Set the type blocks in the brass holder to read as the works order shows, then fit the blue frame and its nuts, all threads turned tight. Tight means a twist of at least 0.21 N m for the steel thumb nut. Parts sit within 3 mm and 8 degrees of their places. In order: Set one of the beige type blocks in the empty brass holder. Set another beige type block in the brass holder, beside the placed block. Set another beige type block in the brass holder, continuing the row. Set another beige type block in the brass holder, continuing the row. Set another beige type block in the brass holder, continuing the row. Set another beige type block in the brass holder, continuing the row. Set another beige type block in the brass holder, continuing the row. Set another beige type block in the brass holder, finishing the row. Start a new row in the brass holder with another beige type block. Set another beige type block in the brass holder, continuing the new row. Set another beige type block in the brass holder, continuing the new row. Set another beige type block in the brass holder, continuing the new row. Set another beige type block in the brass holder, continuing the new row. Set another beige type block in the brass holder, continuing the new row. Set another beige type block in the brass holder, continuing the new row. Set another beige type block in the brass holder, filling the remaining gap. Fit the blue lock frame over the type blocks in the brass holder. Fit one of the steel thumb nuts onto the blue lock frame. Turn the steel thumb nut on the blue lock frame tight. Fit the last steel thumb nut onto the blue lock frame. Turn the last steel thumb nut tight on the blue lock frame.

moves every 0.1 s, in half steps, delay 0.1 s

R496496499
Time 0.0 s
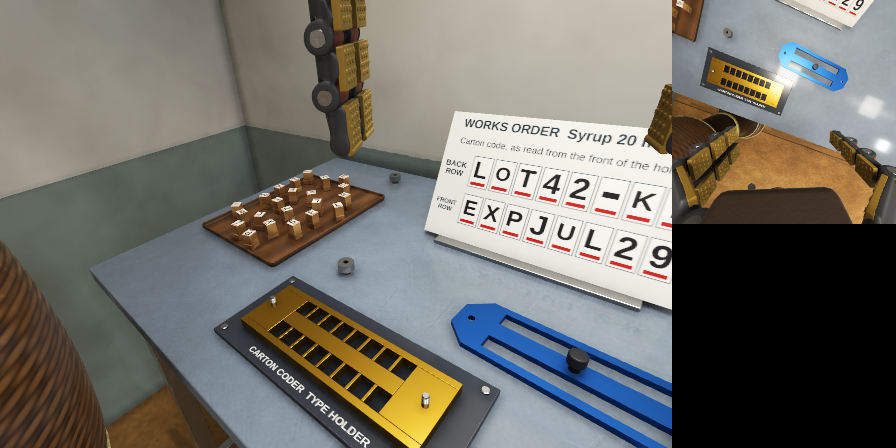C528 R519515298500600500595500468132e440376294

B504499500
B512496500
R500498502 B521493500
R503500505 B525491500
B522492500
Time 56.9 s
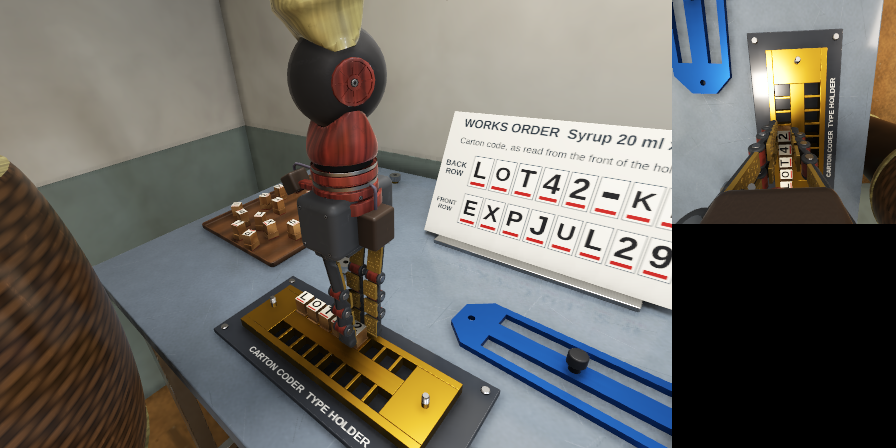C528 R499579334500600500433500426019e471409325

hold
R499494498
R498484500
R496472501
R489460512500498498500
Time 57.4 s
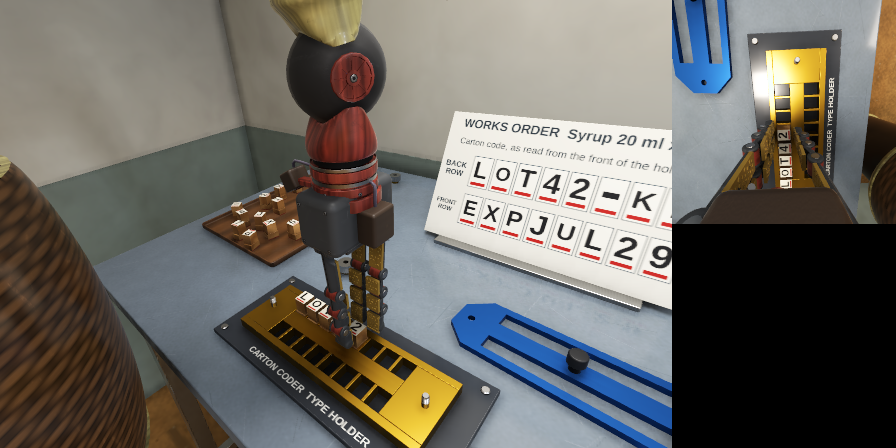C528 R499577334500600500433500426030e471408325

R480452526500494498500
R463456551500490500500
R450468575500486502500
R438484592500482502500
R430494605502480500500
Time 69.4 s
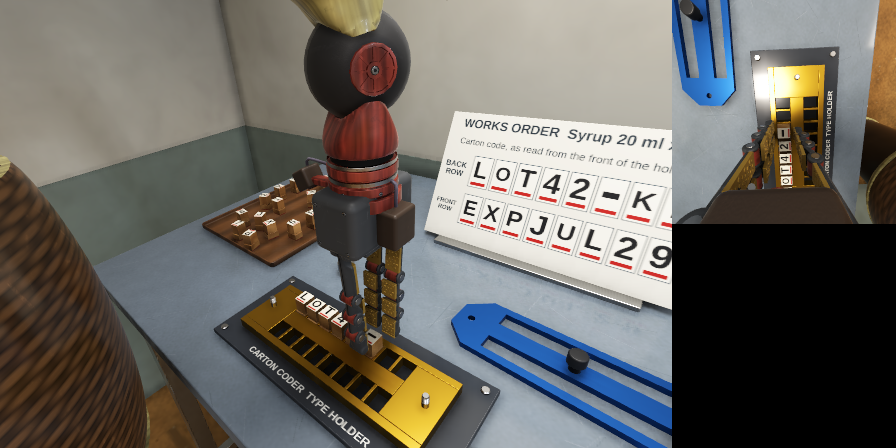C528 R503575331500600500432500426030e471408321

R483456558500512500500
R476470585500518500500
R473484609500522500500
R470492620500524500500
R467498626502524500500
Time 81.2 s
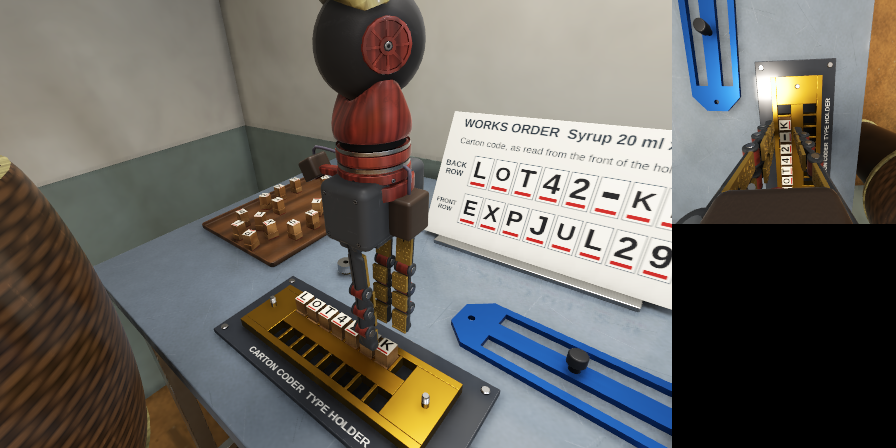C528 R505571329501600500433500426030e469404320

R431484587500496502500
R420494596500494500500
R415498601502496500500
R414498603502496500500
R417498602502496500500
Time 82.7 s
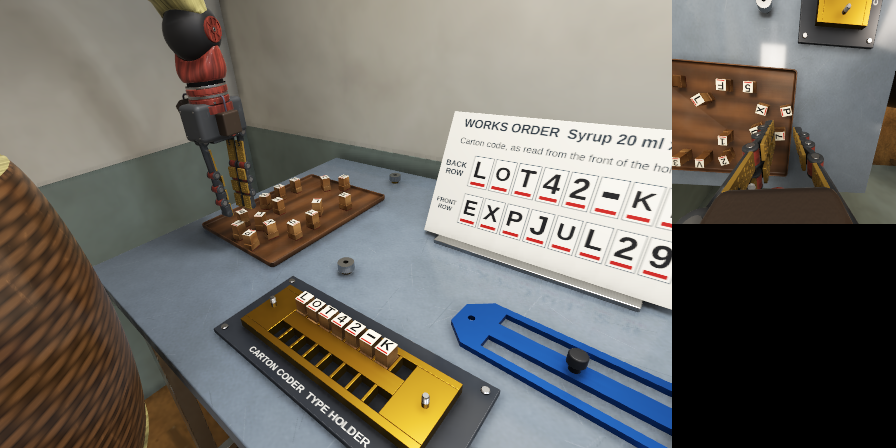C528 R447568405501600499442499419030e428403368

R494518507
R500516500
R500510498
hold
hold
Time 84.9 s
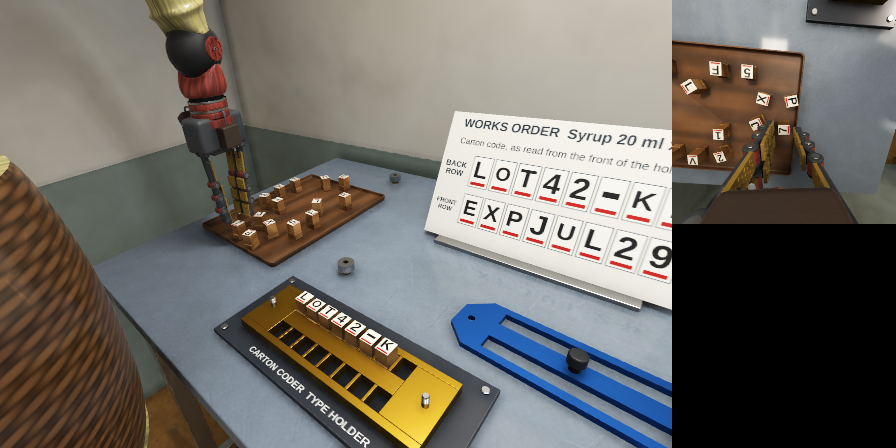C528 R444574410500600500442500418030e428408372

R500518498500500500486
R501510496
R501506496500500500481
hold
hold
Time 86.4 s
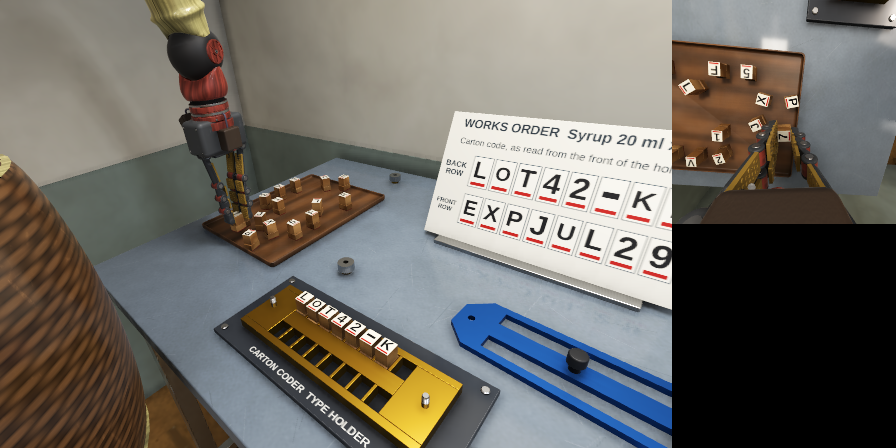C528 R444573410500600500442500418019e428407372

R538458449
R556474429500502500500
R570488412500504500500
R578496401498504500500
R582498394498504500500
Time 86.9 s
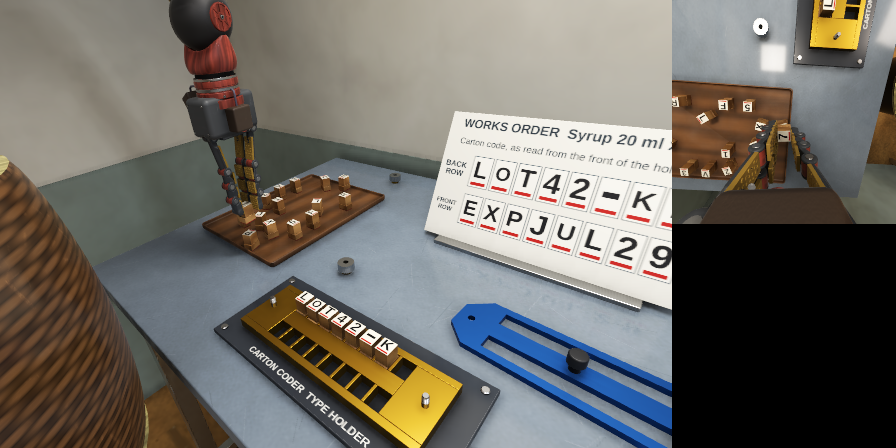C528 R455564395500600501440501420019e434398359

R582498394499504498500
R582498394499504498500
R582498394499504498500
R582498394497504497500
R582498396496504499500
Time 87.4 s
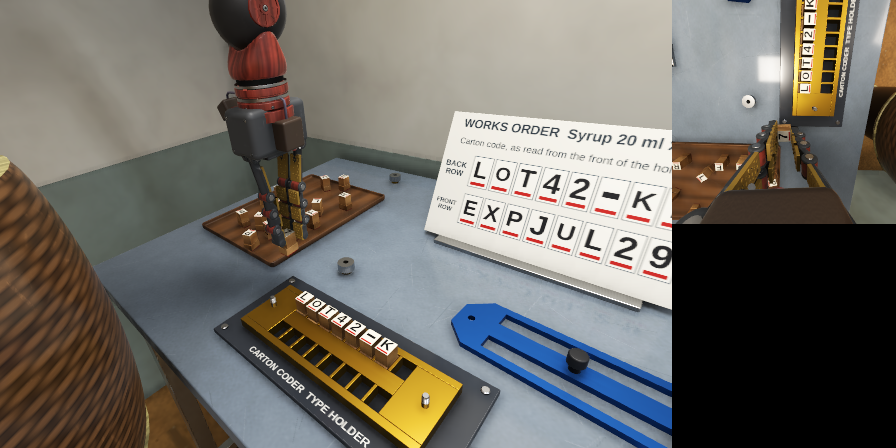C528 R478564366499600501437501422019e449397342

R582498396498504500500
R582498396499504498500
R580498395497504497500
R574500400497504497500
R565506416
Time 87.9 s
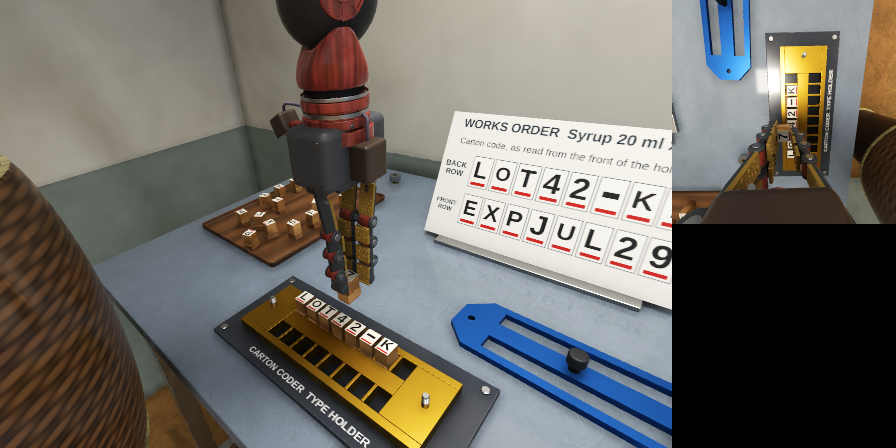C528 R500564338499600501434500425019e462398324

R550514436498502500500
R532522460
R515530479
R504530491
R499524498
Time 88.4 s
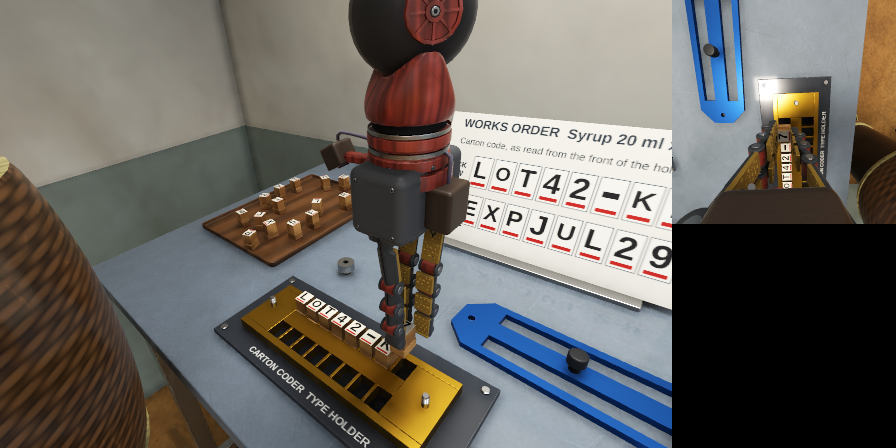C528 R512569323499600500433500426019e471404315

R498514500
R498506500
hold
hold
hold
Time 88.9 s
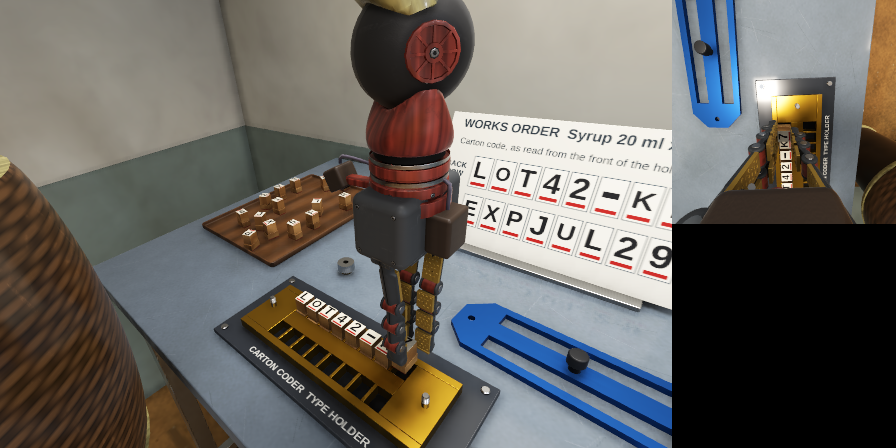C528 R512574323500600500433500426019e474408315

hold
hold
R496496499
R494496499
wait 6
R498498500
R498502500
R498506500
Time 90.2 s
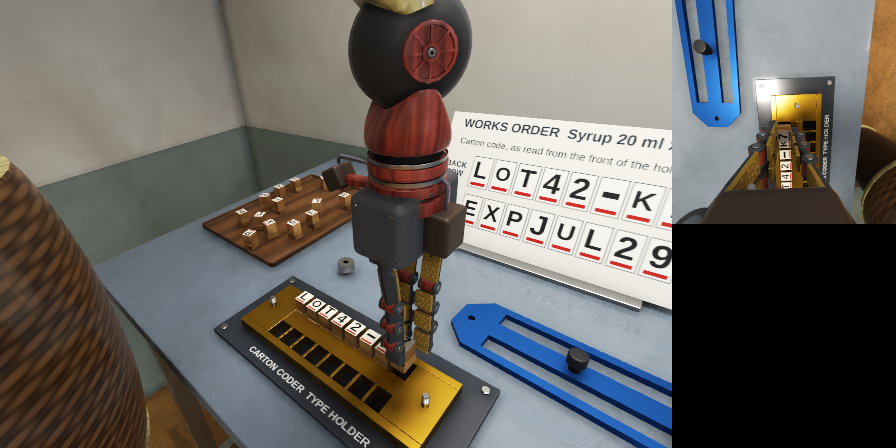C528 R512574323500600500433500426019e473407315

R499508498
R499508498
R496506499
R496506499
R498506500
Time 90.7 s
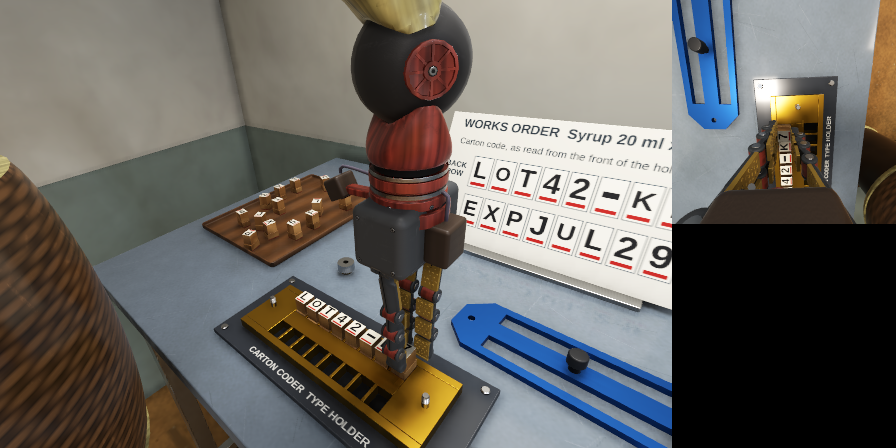C528 R512576323500600500433500426019e475410315

R498508500
R498506500
R498504500500502498500
hold
hold
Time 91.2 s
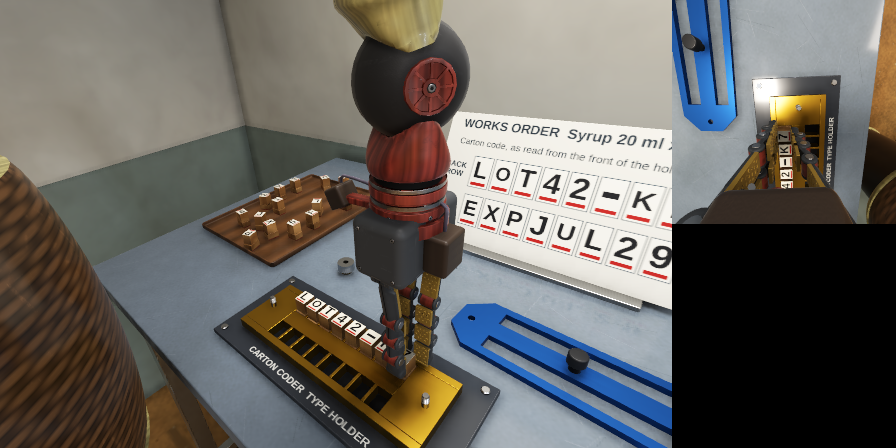C528 R512579323500600500433500426019e476411316

hold
R498500500
R498502500
hold
hold
R498500500500500500511
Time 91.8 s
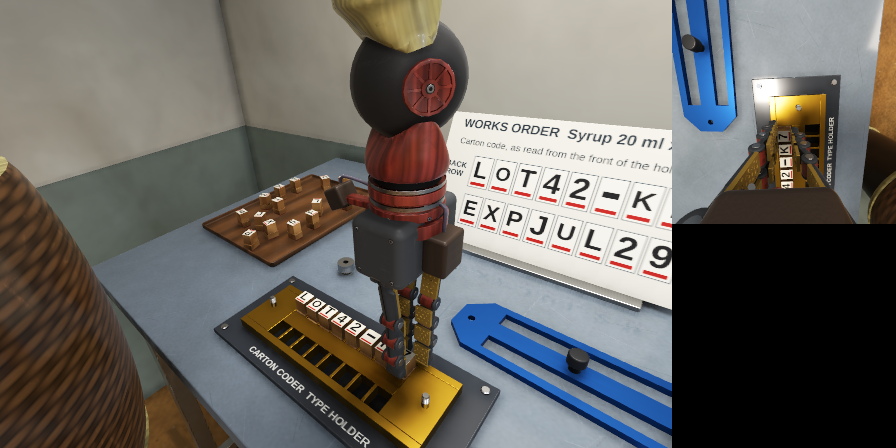C528 R512579323500600500432500426019e476412316

hold
hold
hold
hold
R497496497
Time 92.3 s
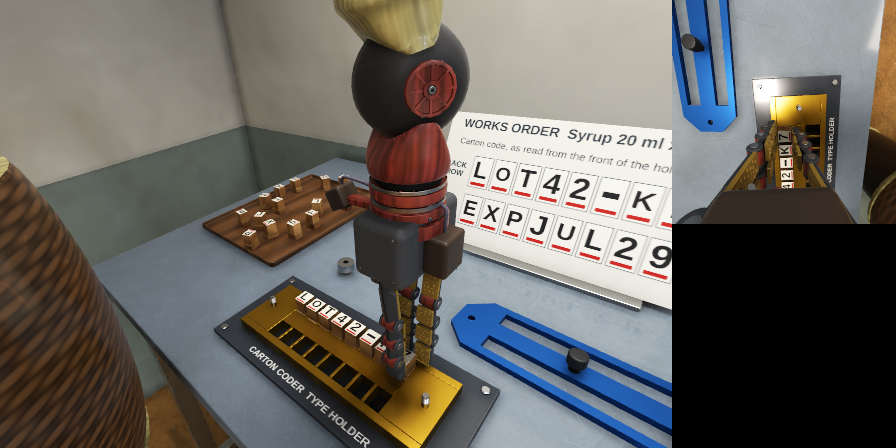C528 R512579323500600500433500426026e476412316

R497484497
R496472501
R495458511
R494450527
R491454555
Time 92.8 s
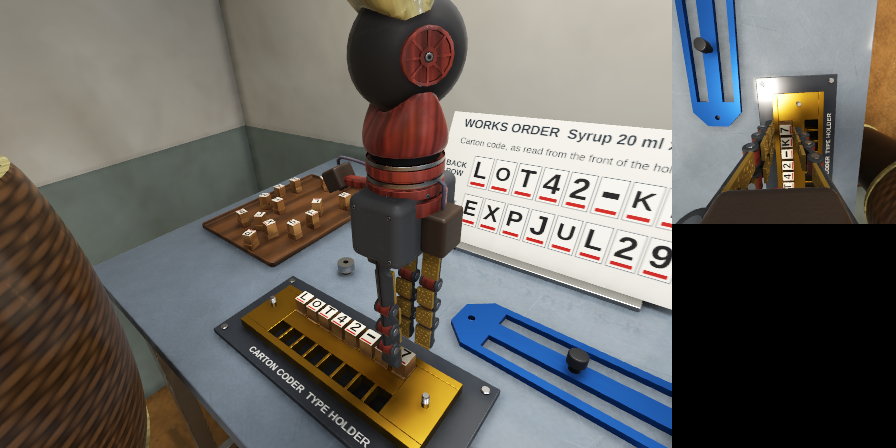C528 R512573325500600500432500426030e473408316

R489466582
R486482606
R484492622
R483498627
R482498629
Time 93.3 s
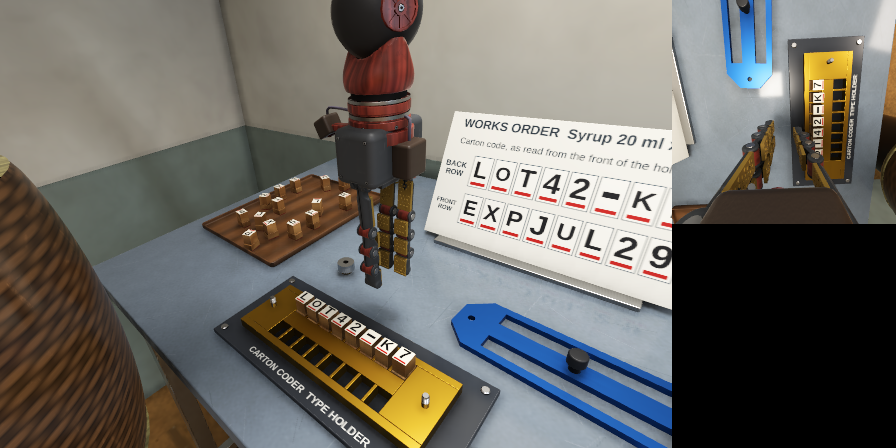C528 R509567351500600499433499426030e467404330

R480496629
R480496629
R482496631
R482498631
R482498631
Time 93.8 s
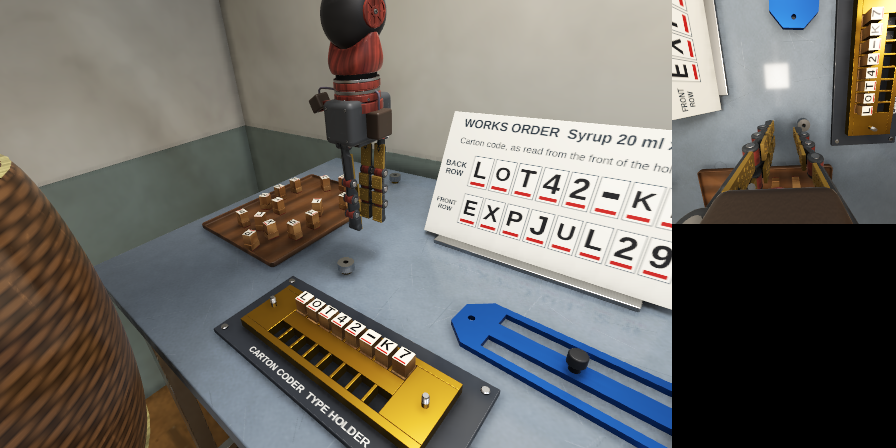C528 R505567387500600499432499426030e462408350

R482498629
R484496630
R482496631
R482496631
R482498629
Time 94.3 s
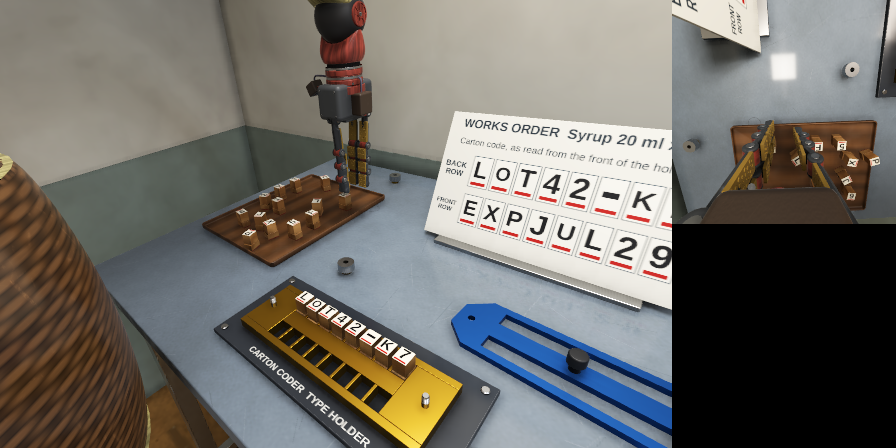C528 R500567423500600499432499426030e457417369

R485498628
R485498620502500499500
R485500599
R489502575
R493510546
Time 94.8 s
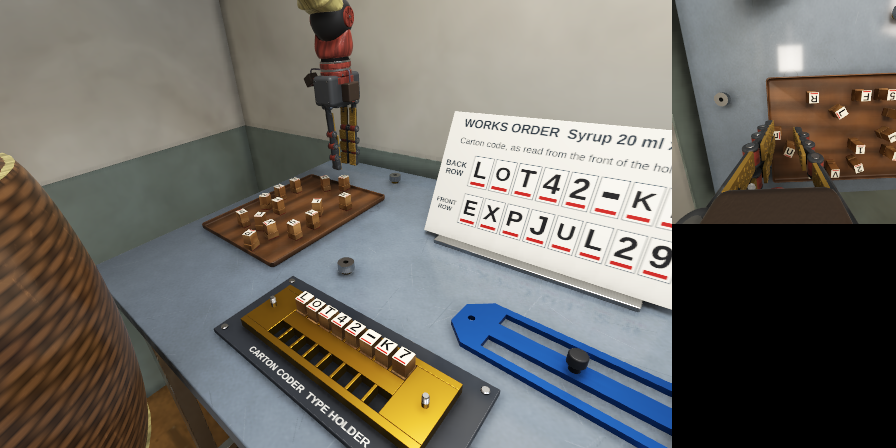C528 R497568453500600499432499426030e452431384

R497516522
R499518506
R500512500
R499506498
hold
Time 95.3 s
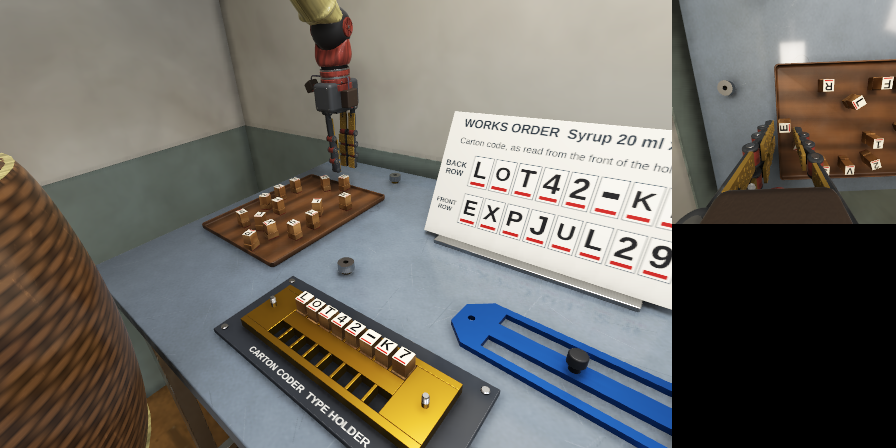C528 R496572460500600500433500426030e452438388

R499498498
hold
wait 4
R499496496
hold
hold
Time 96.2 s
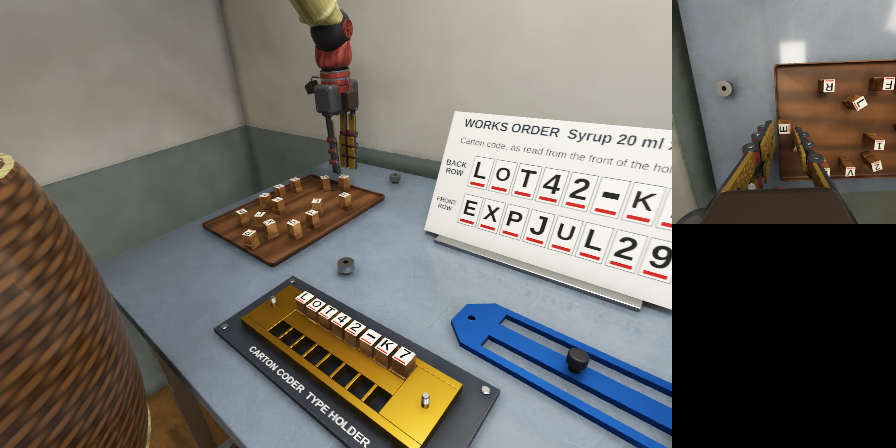C528 R496573460500600500433500426030e452438388

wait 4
R497498497
R497504497
R499512498
R499520496
R499522498
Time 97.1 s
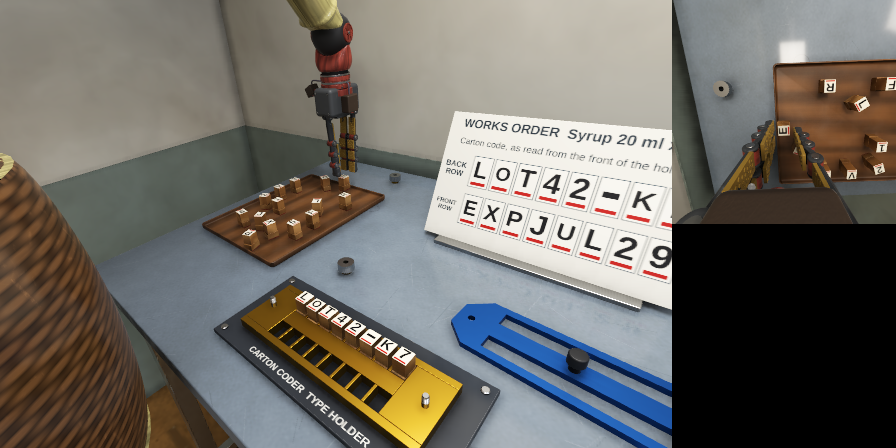C528 R496575459500600500433500426030e452439389

R499518498500502500486
R499510498
R499504498502500500481
hold
hold
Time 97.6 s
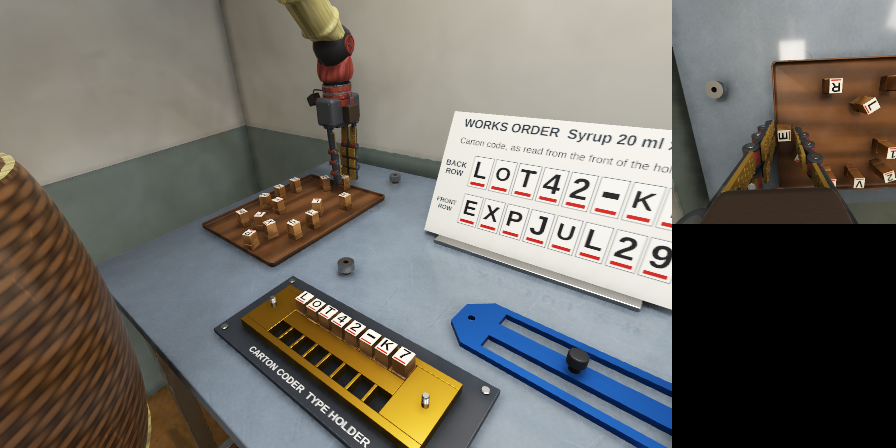C528 R496580459500600500432500427028e453443389

hold
hold
hold
hold
R497490497
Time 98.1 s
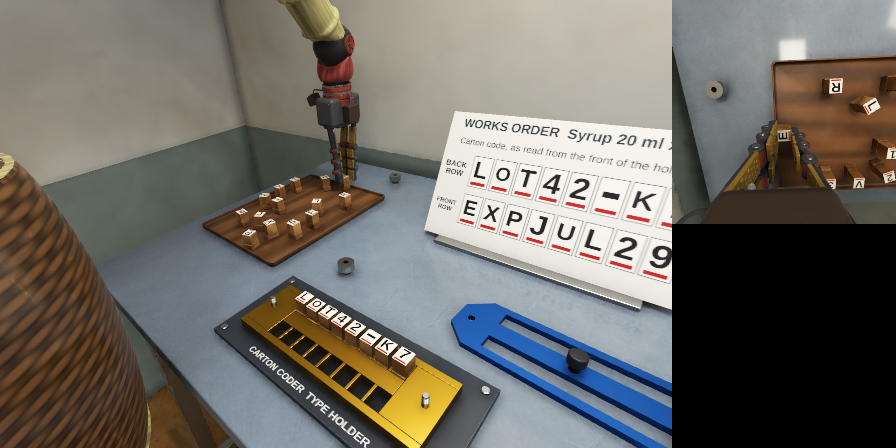C528 R496579459500600500432500427019e453443389

R497482497
R499464498
R497450495
R495440485
R492442465498500500500
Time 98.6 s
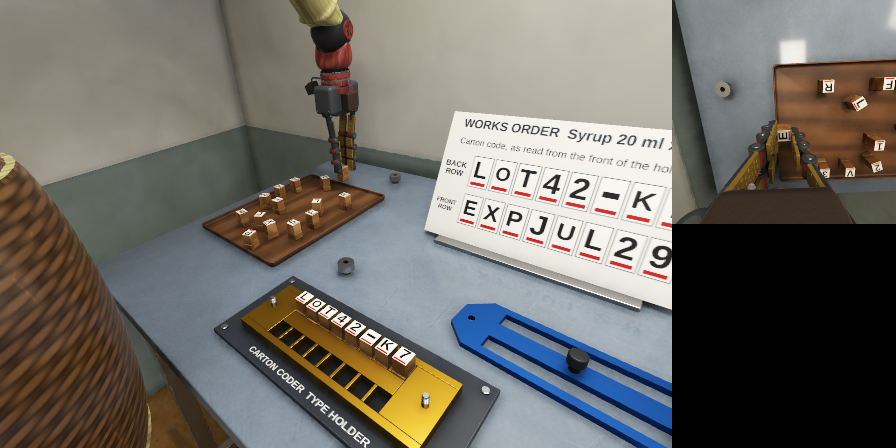C528 R496572459500600501432500427019e452438388

R488456438
R483474412
R479488388
R476492375
R475496369
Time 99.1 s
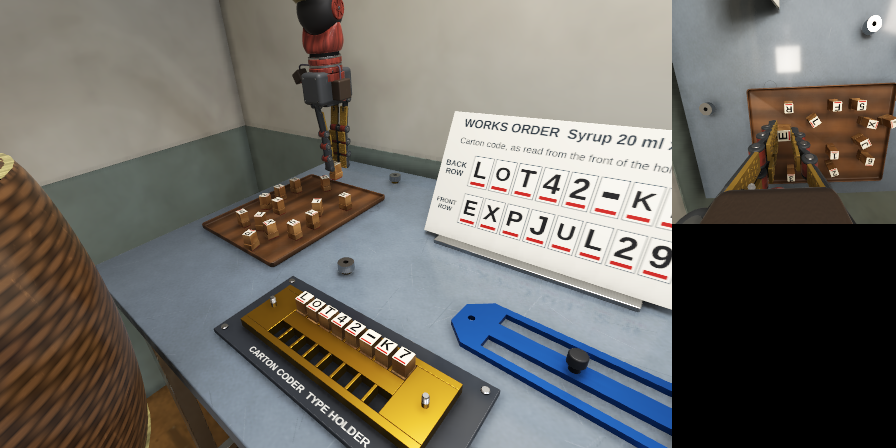C528 R492564437501600501432501427019e450420377

R475498369
R475498369
R475498369
R475498369
R475498369
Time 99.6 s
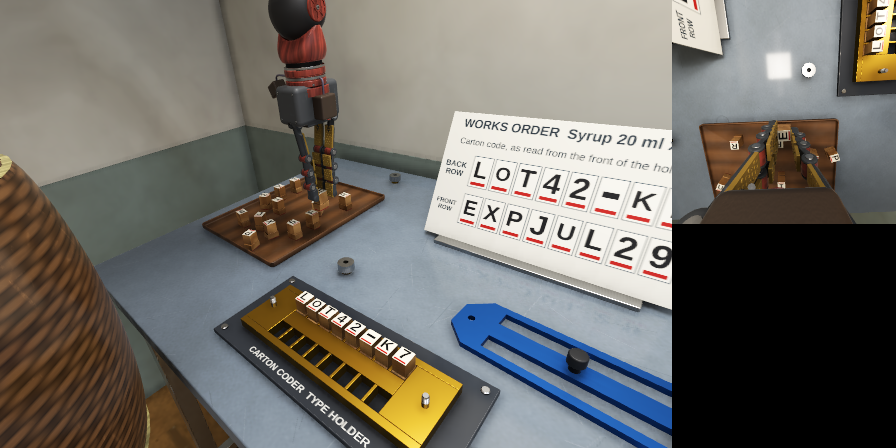C528 R486564401500600501432501427019e449406361

R475496369
R473496368
R475496369498498500500
R475498369
R476500375
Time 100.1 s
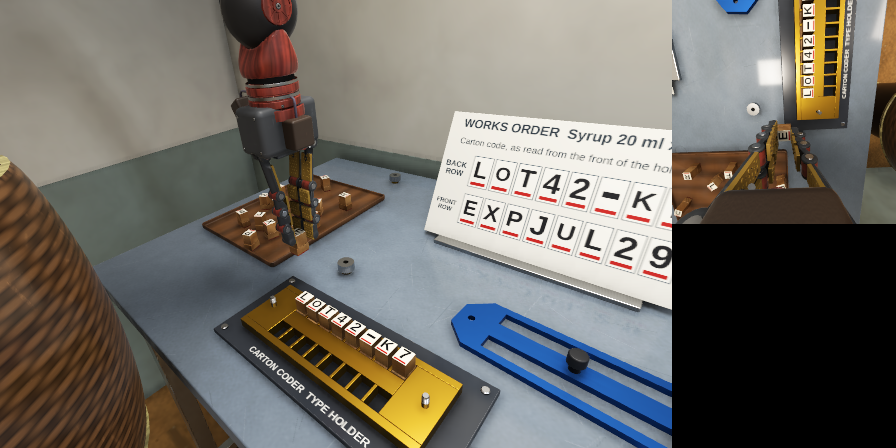C528 R479564366500600501433501426019e449397343

R479502388
R483512414
R487520440
R492528465
R497530485
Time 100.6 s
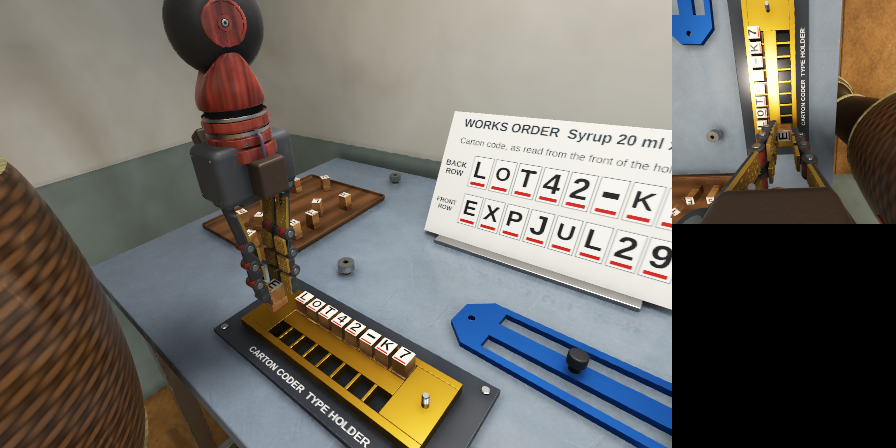C528 R474568342500600500433501426019e452396330

R499526496
R498518500
R499508498
R499502498
hold
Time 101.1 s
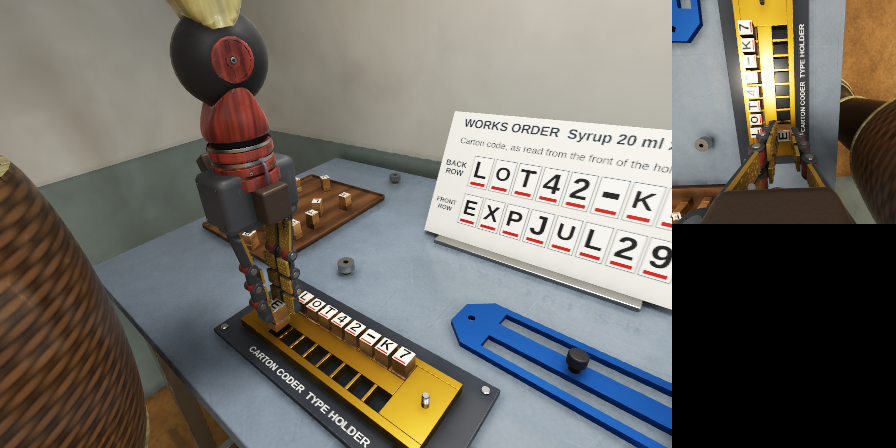C528 R474574341500600500433500426019e457402332

hold
hold
hold
hold
R496498499
hold
hold
R498496500
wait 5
R499500498
R497502497
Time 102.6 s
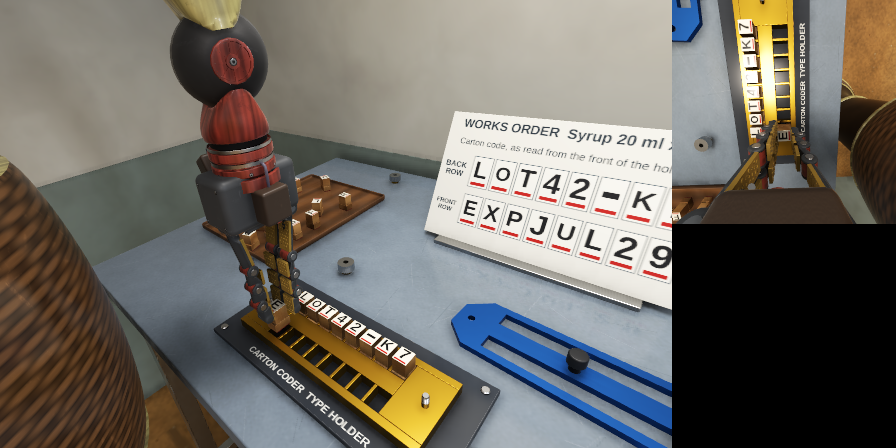C528 R474574341500600500433500426019e457402332

R496506499
R498506500
R498506500
R498506500
R498508500
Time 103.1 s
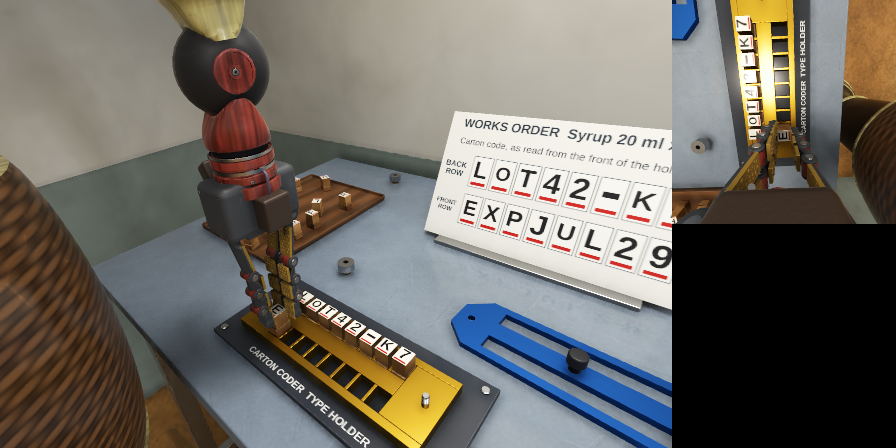C528 R474576341500600500433500426019e458404332

R499508498
R497506497
R496506499
R498504500
hold
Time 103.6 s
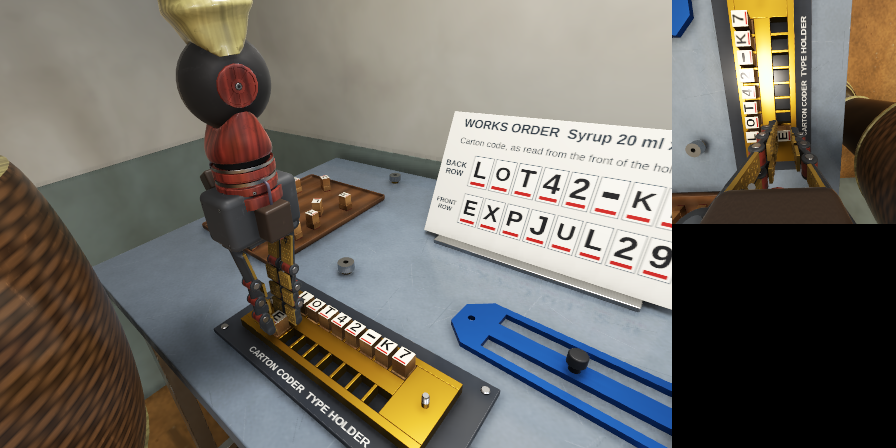C528 R474579341500600500433500426019e459406333

R498496500
hold
hold
hold
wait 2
R499496498500500500511
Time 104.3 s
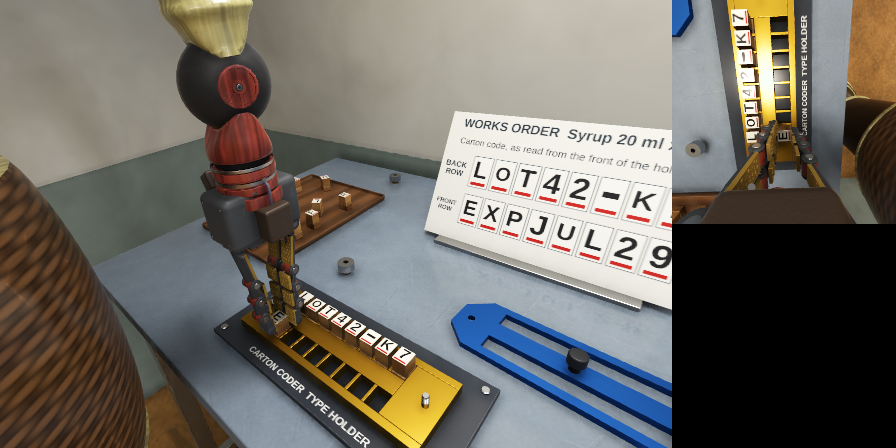C528 R474579341500600500433500426019e459406333

R499494498
hold
hold
Re498502501
R498496500
R496486499
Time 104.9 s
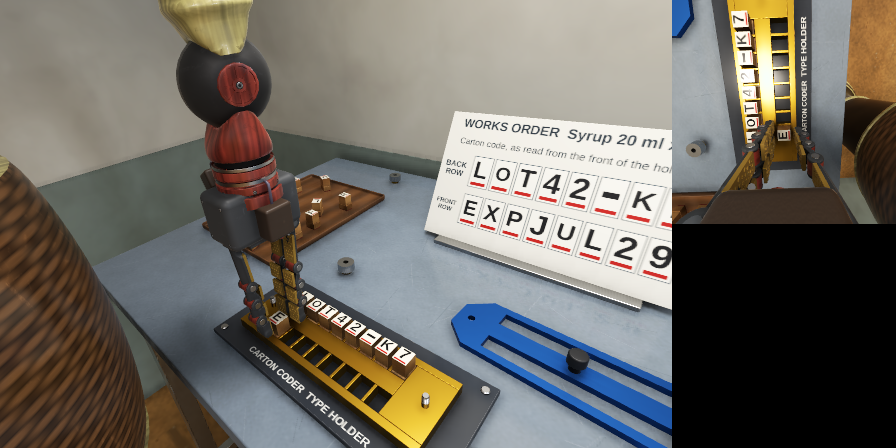C528 R474578341500600500433500426030e459406333

R497474503
R494460515502502500500e470470497
R490452533502504500500e460464505
R484458562500506500500e458474529
R479472590500508500500
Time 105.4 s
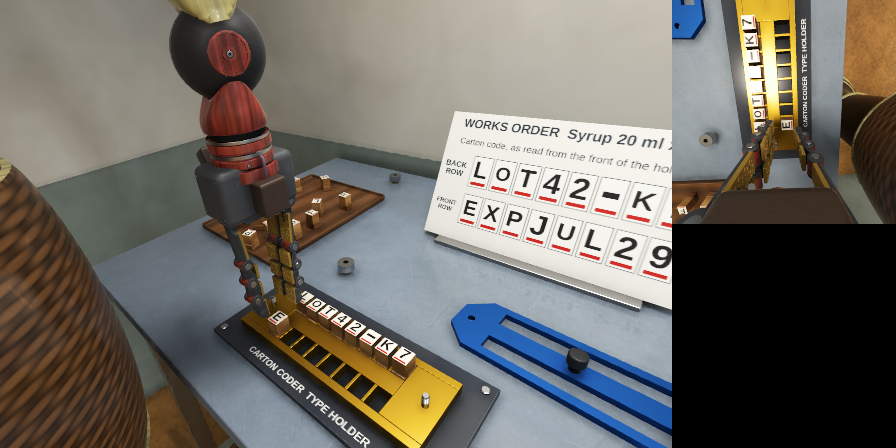C528 R473571345500600500432501427030e453400332

R474488611500510502500
R470494622500510502500
R468498628502512500500
R469498626502512500500
R469496624502512500500
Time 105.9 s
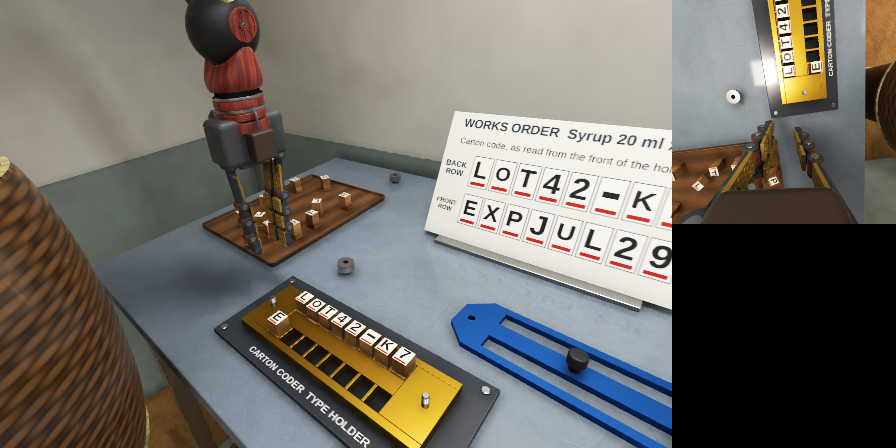C528 R467568375500600499425500434030e443400349

R470498620502512500500
R476500603504510501500
R481504580504506501500
R488510551502504500500
R492518525
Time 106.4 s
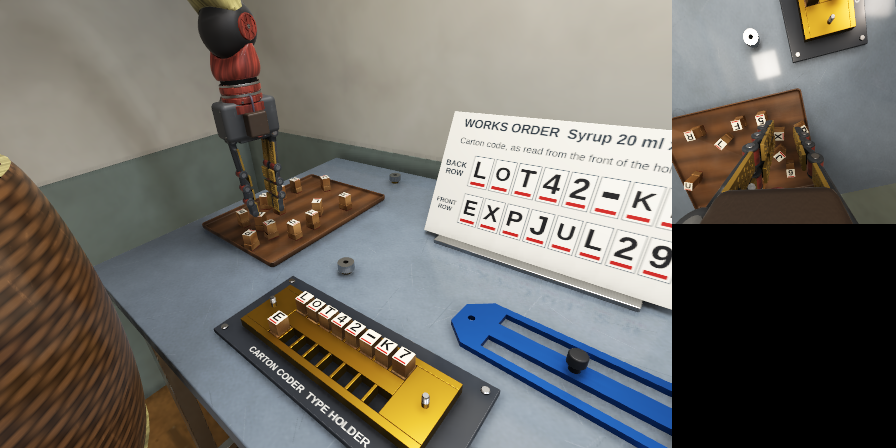C528 R461568402501600499420500440030e436405364

R498520508502502500500
R500516500
R500508498
hold
hold
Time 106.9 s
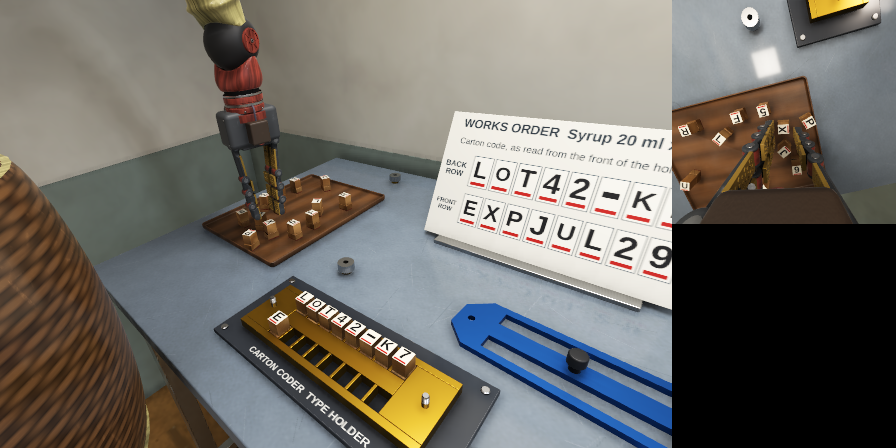C528 R459572408501600500419500442030e436409368

hold
hold
hold
hold
R500496498
hold
hold
R500498498
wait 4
R499500498
R499504498
R500514498501498502500
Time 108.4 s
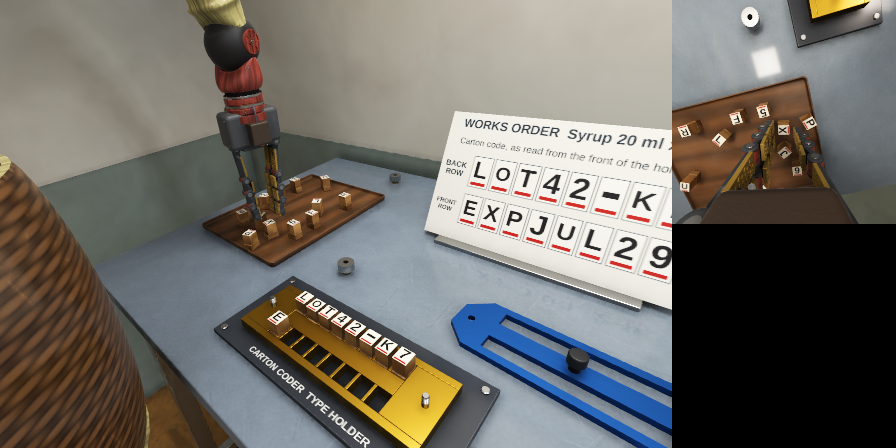C528 R460573408501600500419500442030e437409368

R500522500
R500524500500500500500
R500518500500500498486
R499510498
R499504498500500500481
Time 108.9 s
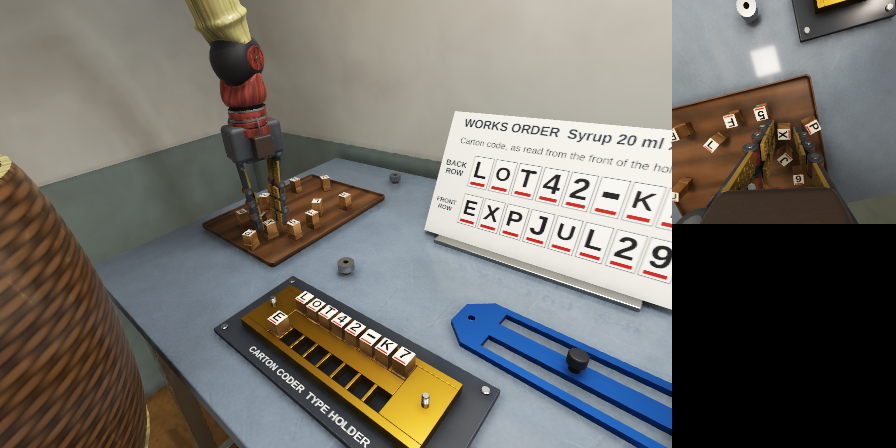C528 R460579408500600500419500441030e438414371

hold
hold
hold
hold
hold
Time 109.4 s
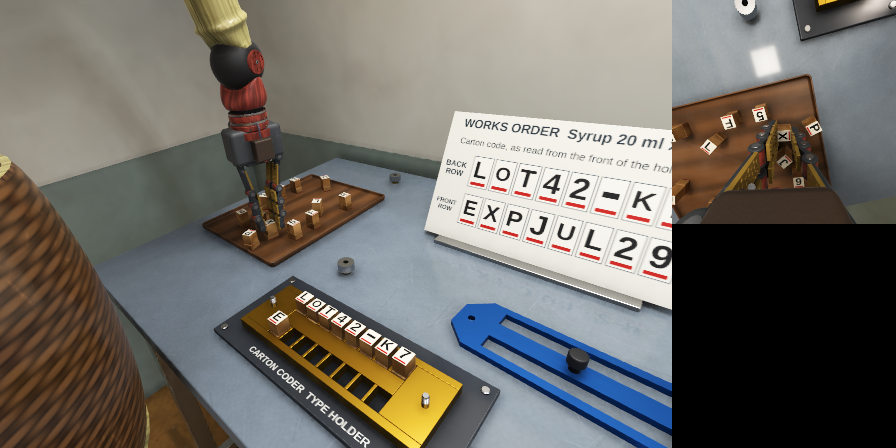C528 R460580408500600500419500441020e438414371

hold
hold
hold
R500490498
R500482498
R500466498
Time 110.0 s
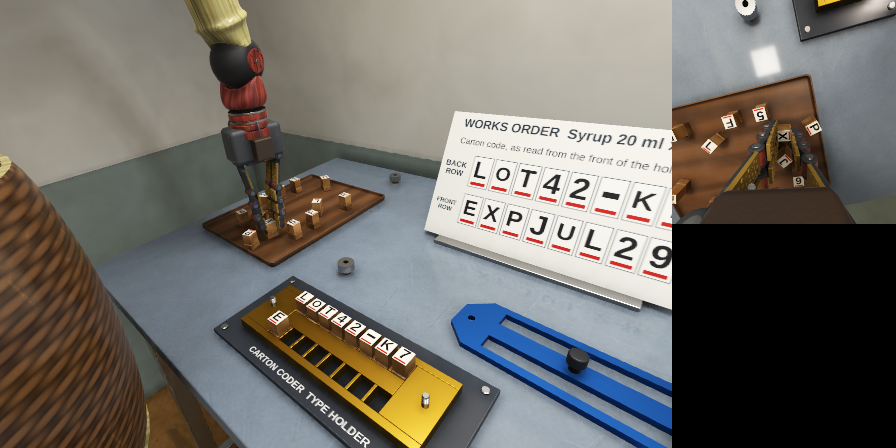C528 R460579408500600500419500441019e438414371

R499450494
R504442484
R508444467500498500500
R516458440500494500500
R522476415500492500500
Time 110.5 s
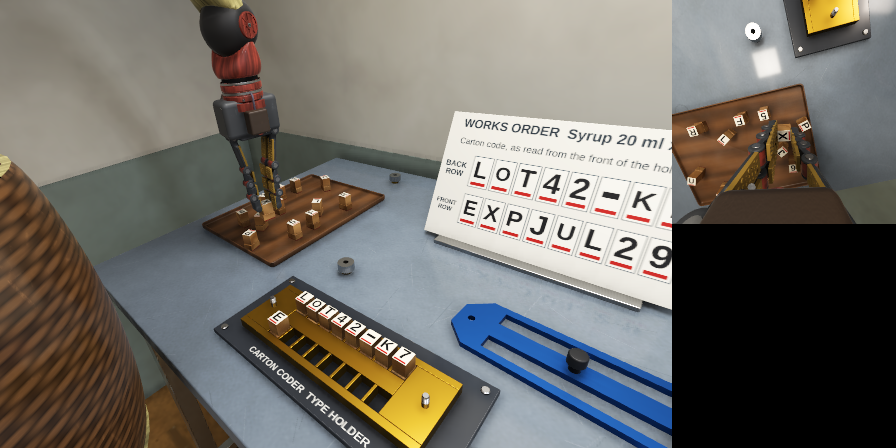C528 R461566404500600501420501440019e436404364

R529490392500492502500
R534494379498490500500
R534498372498490500500
R534498370498490500500
R534498370498490500500
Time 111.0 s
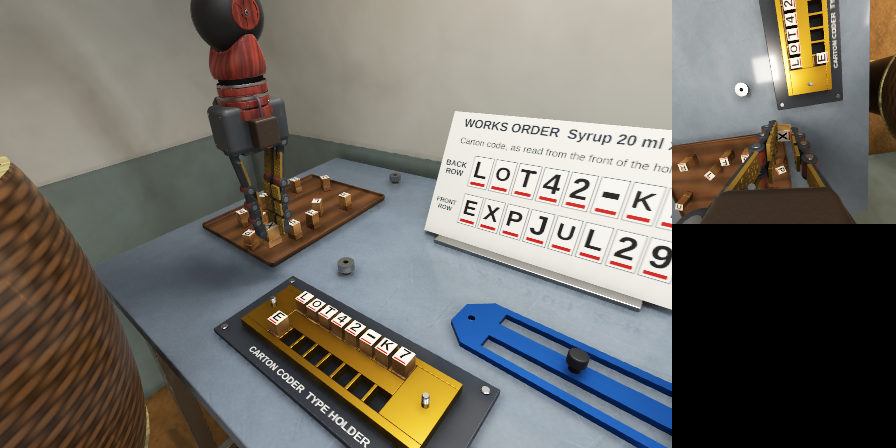C528 R469564373499600501425500433019e442397348

R532498372498490500500
R529502384499490498500
R526506397497490497500
R518516422496492499500
R512524449
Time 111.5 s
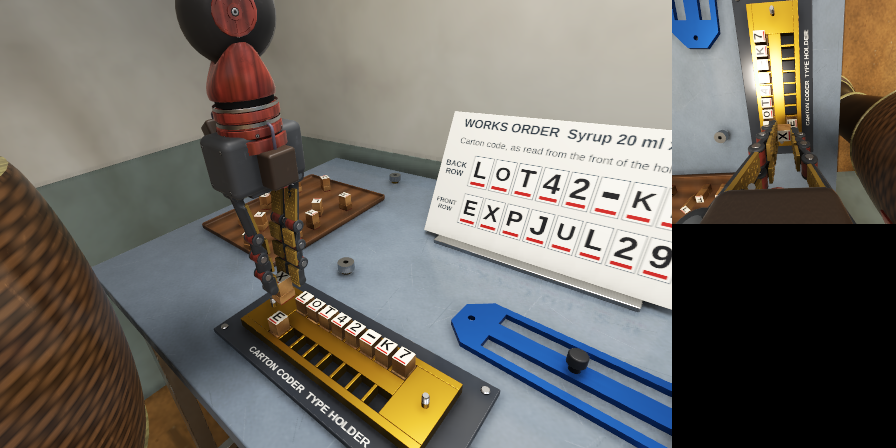C528 R478565342500600501432501427019e451396329

R506530475
R502530492
R497524497
R499514498
R499506498
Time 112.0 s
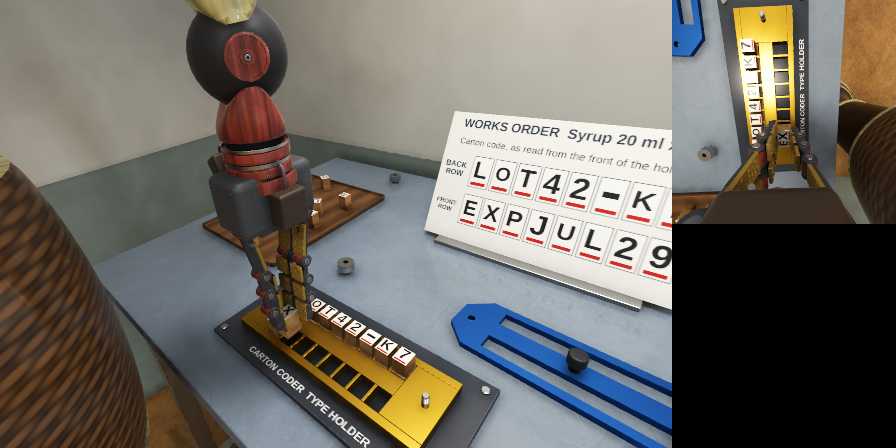C528 R479573337499600500433499426019e458402327

hold
hold
R498496500
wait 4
R496496499
hold
hold
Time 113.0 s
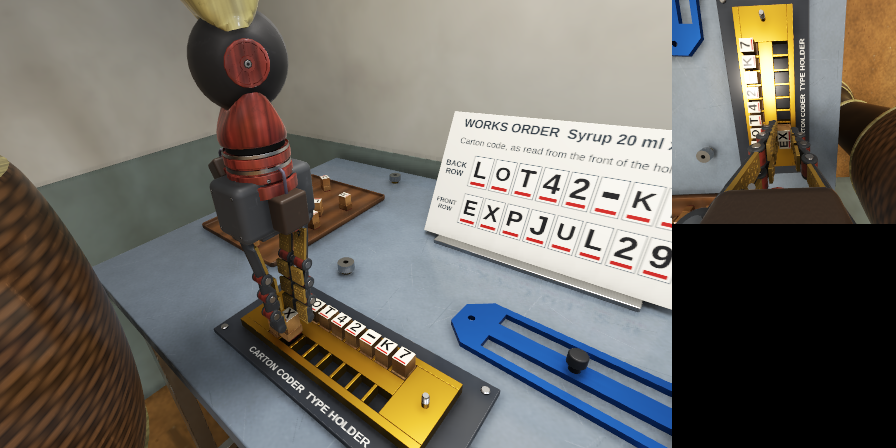C528 R479574337500600500432500426019e458403328

hold
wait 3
R496500499
R496502499
R498504500500498498500
R498506500
